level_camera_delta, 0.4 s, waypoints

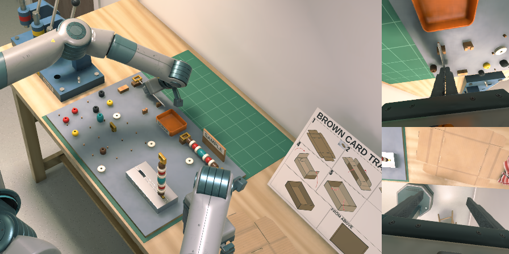R 97 1208 715, 0 100 0, 55 0 -84, 128. L -73 1437 1494, -40 76 51, -79 0 -61, 3. Base. Camera 1480, 4 74 68, 100 -5 0

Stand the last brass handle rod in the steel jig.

R500500500500500500500 L500452440488478492497 B500500500
